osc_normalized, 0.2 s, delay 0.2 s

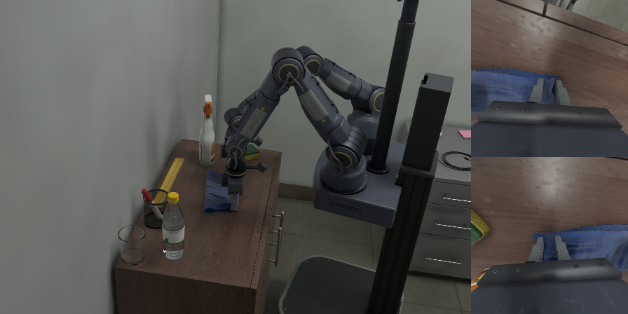R 460 159 24, 0 0 -100, -41 91 0, 24. L 384 331 24, 0 1 -100, -40 91 1, 24. Camera -158 1779 1124, 30 -81 -51, -92 -38 5

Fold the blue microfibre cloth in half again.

[0.002, -0.002, 0.038, 0.000, 0.000, 0.000, 0.57, 0.000, 0.004, 0.031, 0.000, 0.000, 0.000, 0.57]
